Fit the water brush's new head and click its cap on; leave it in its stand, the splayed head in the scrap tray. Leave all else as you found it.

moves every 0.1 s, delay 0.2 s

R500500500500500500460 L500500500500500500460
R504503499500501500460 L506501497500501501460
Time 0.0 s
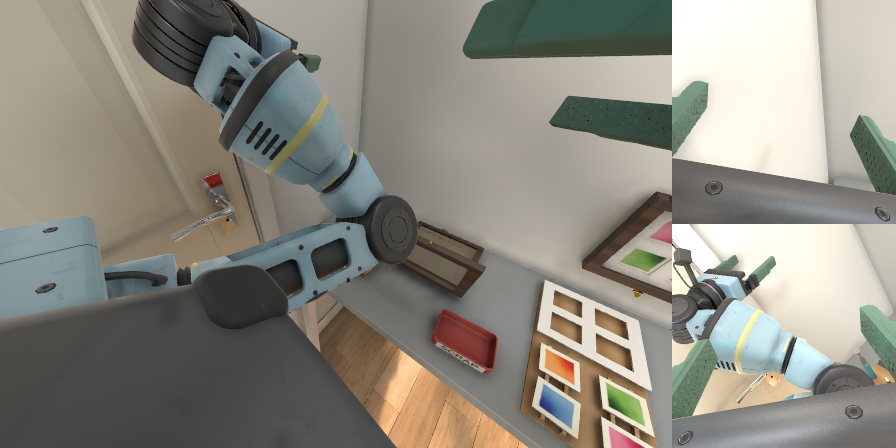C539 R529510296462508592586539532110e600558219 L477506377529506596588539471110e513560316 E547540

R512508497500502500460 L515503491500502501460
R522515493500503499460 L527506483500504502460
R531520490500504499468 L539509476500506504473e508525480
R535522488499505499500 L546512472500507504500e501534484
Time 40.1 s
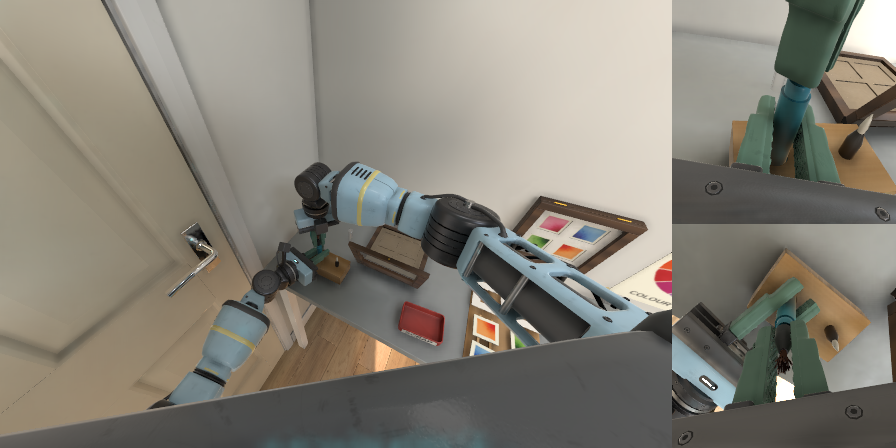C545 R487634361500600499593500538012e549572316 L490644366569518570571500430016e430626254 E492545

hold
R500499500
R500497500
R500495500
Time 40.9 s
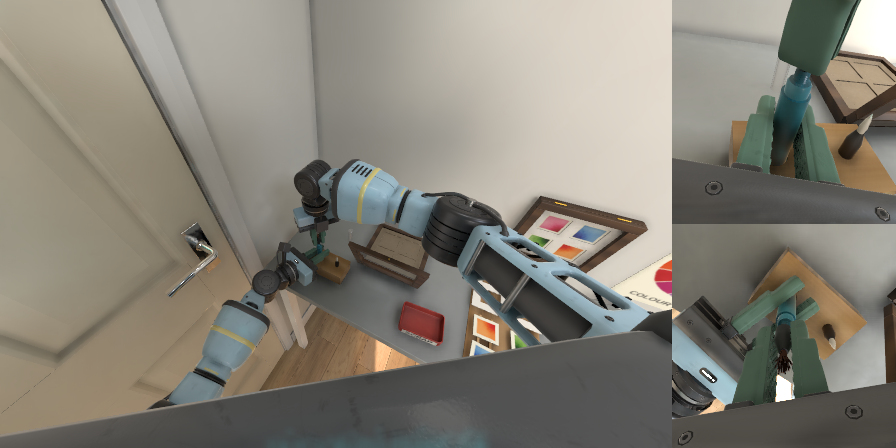C545 R487632361500600499592500538012e549571316 L490644366569518570571500430016e430626254 E492545

R501490498
R502481493501502500500
R505482479503505501500e525495504
R509490464504507501500
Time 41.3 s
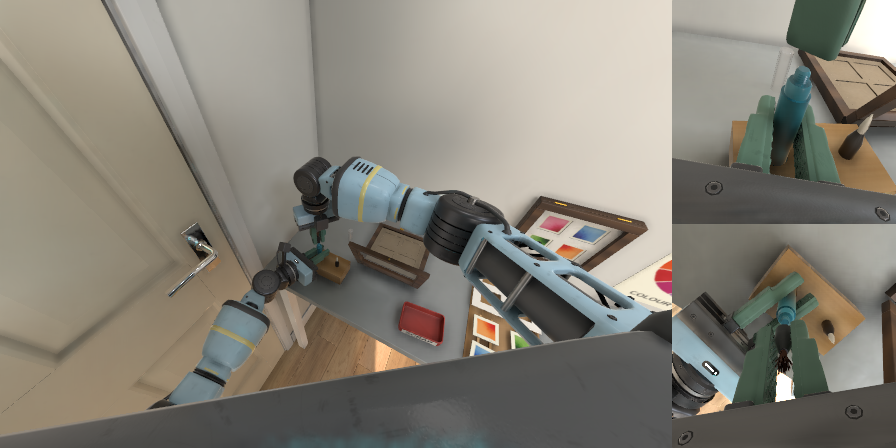C545 R487627360500600500593500537012e552570316 L490644366569518570571500430016e430626254 E492545

R515494456504509501500
R520497453504510501500
R527500455504511501500
R535503460504511501500
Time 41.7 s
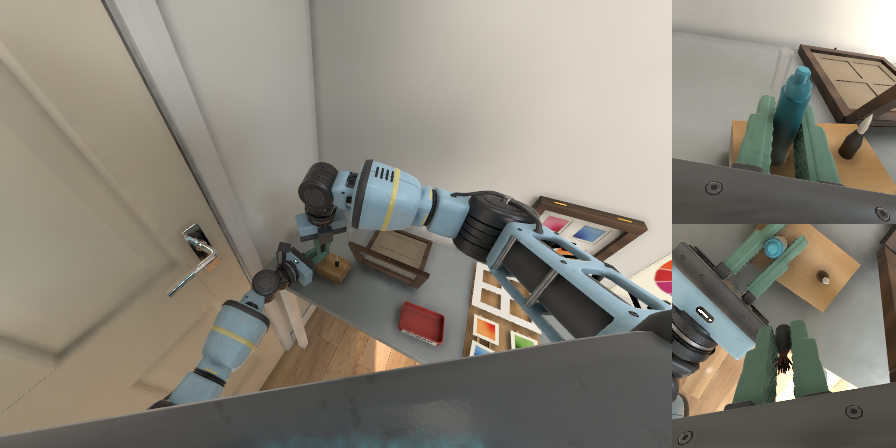C545 R493624342498600508597500525012e568572316 L490644366569518570571500430016e430626254 E492545

R542505466503511500500
R545506470503512500500
R547507472503512500500
R548509473504511500500
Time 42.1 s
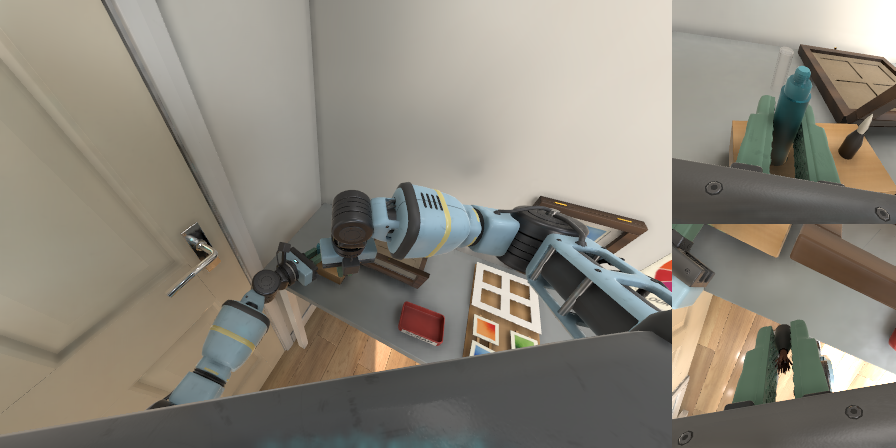C545 R509625326499599515600500508012e587575311 L490644366569518570571500430016e430626254 E492545

R548512476505512500500
R547514478505512499500
R547517481505512499500
R547520484506513499500
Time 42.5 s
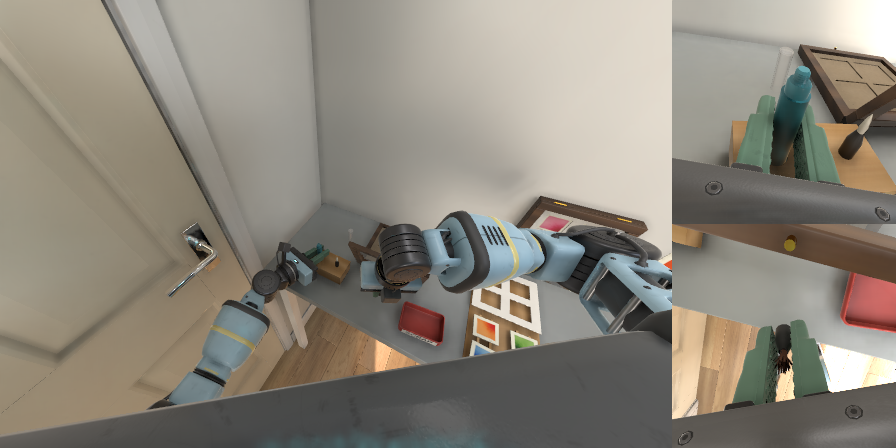C545 R530630315502598522600500490012e606578300 L490644366569518570571500430016e430626254 E492545

R547523487507513499500
R545525489507512498500
R537522492506510498500
R527517495504507499500
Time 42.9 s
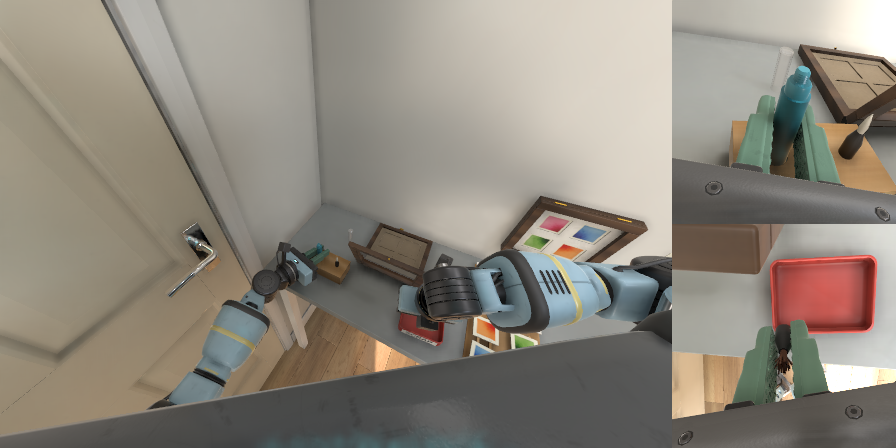C545 R551640308509595530596500472012e622578285 L490644366569518570571500430016e430626254 E492545

R515510497502504499500
R506504500
hold
hold
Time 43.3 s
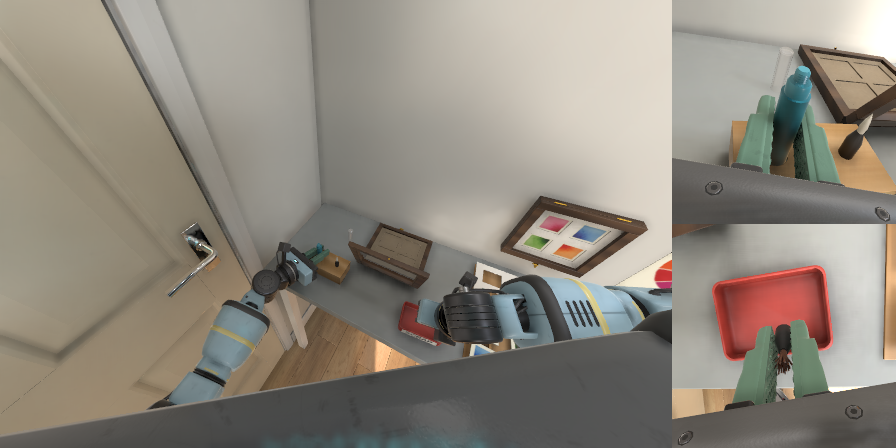C545 R559644307513593534594500465012e626578279 L490644366569518570571500430016e430626254 E492545

R501509503
R502519507500501501500
R503526509e498504501
R503527508
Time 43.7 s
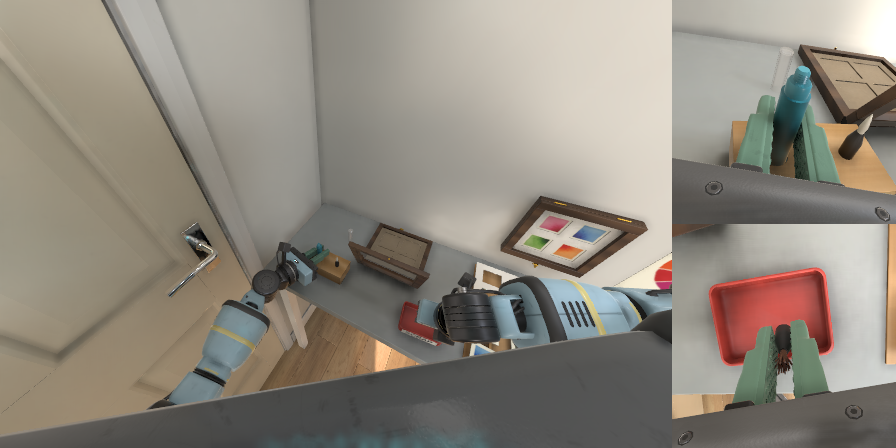C545 R559649308513593533593500464012e626579278 L490644366569518570571500430016e430626254 E492545

R502523507
R501517505
R501509502
hold
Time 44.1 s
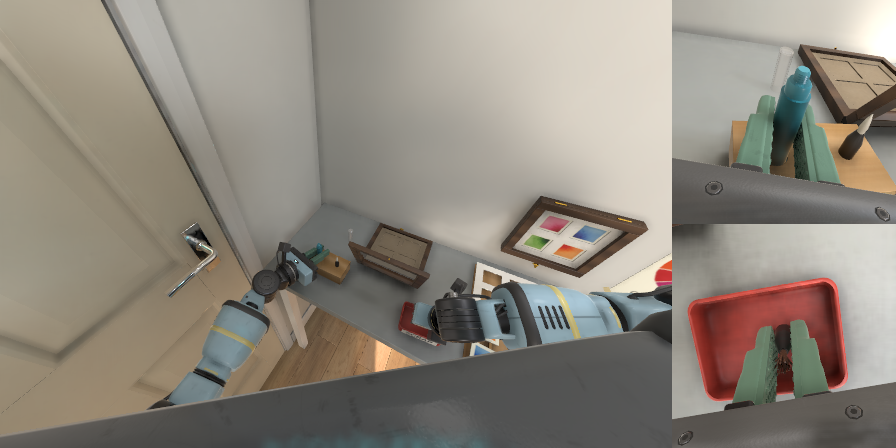C545 R560659311513593533593500464012e625581279 L490644366569518570571500430016e430626254 E492545

R500500500
hold
R500500500500500500518
hold
hold
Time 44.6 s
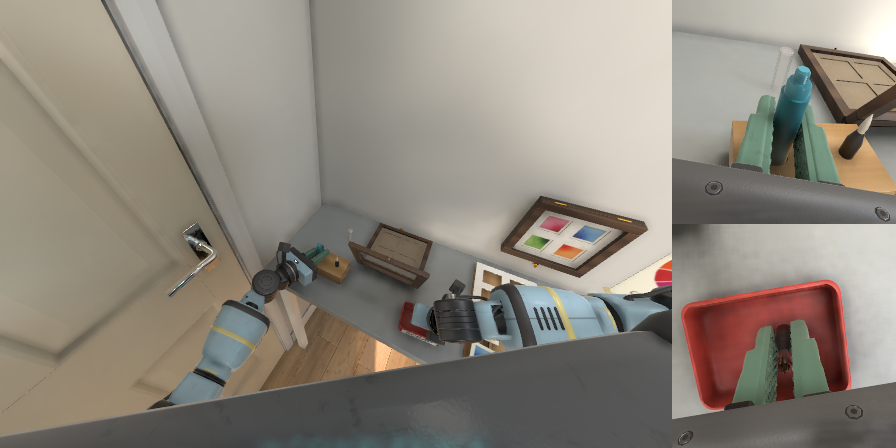C545 R560659311513593533593500464016e625581279 L490644366569518570571500430016e430626254 E492545

hold
R499498499
R498490496
R497480493500499500500
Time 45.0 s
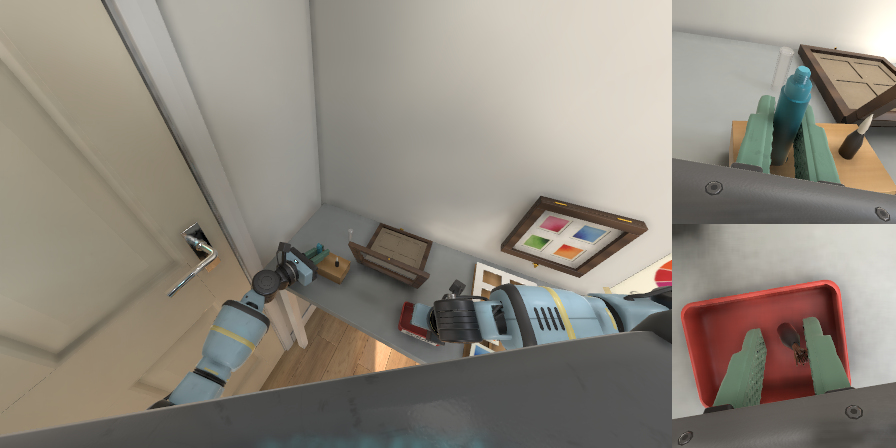C545 R560659311513593533593500464030e625581279 L490644366569518570571500430016e430626254 E492545

R490468491499497500500
R481460491498494501500
R470461495495490501500
R461466500493485500500
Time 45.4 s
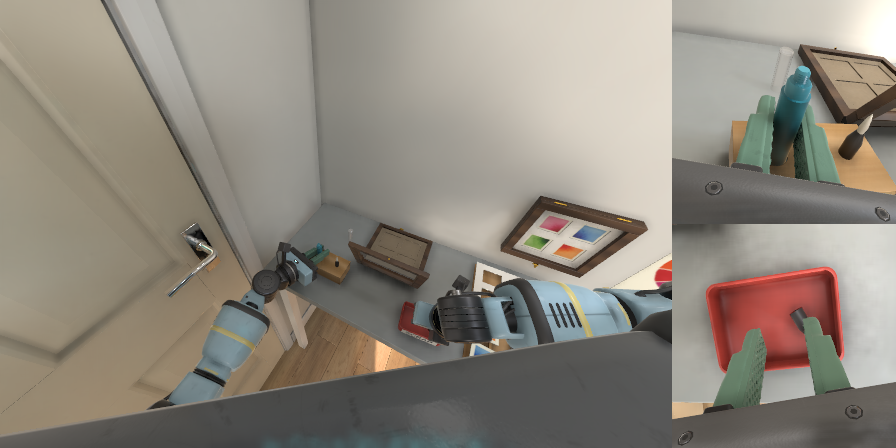C545 R555646308510594533595501469030e625578281 L490644366569518570571500430016e430626254 E492545

R456470505492483500500
R454473509492483501497
R453478513492482500500
R453483517493481499500
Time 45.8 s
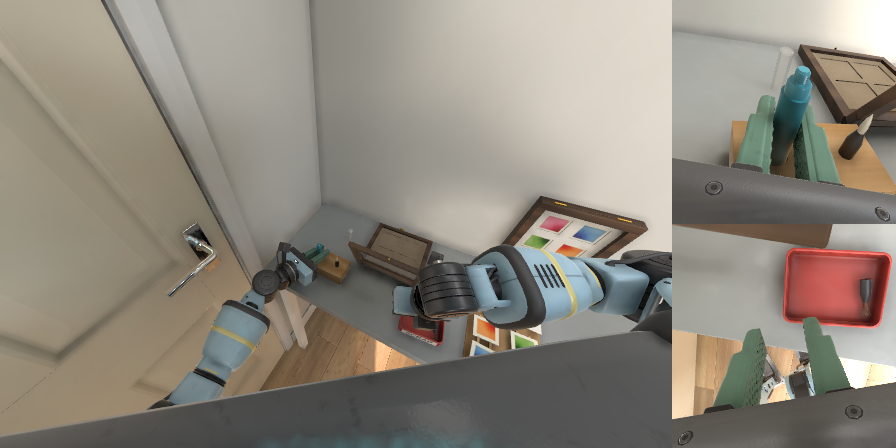C545 R537632310502597523600500492028e613577295 L490644366569518570571500430016e430626254 E492545

R453487522493481499500e458491529
R454490525494482499500
R455492526495482499500
R455493526494482498500
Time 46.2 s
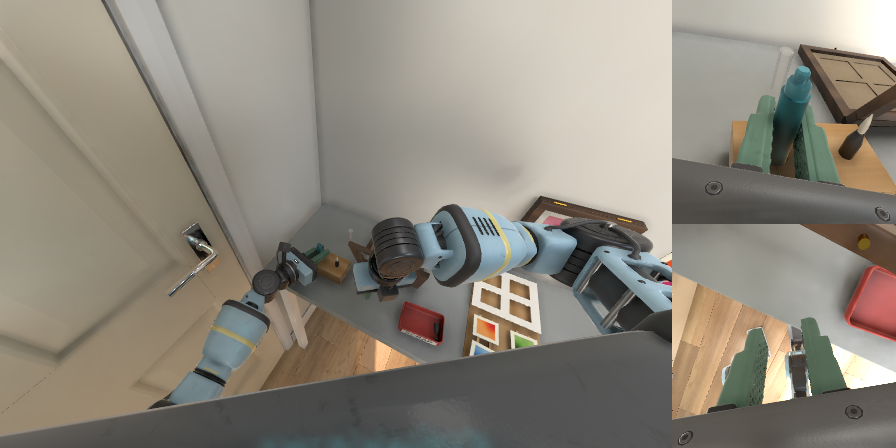C545 R517626320499599513598499520027e594574308 L490644366569518570571500430016e430626254 E492545

R455492526494482498500
R457493528494482499500
R467499534494482498500
R480505541493482496500
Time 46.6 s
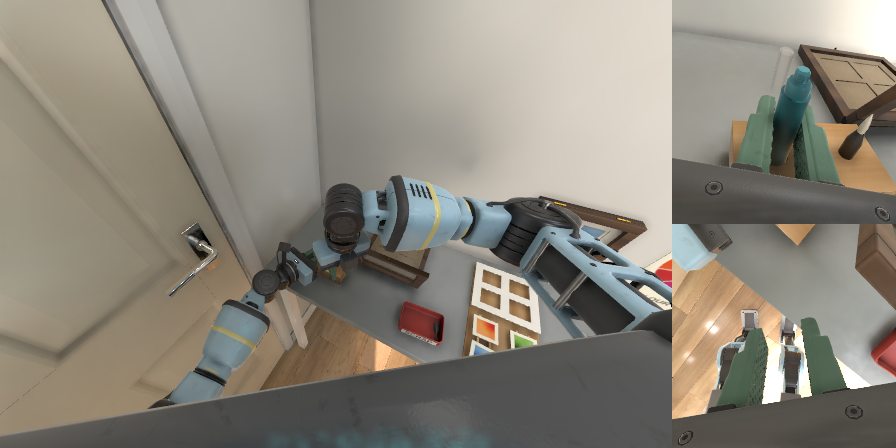C545 R497623332499600502589500547027e573571316 L490645366569518570571500430016e430626254 E492545

R498511544493484495500
R513515543495486496500
R519515533497489497500
R518512521499492498500
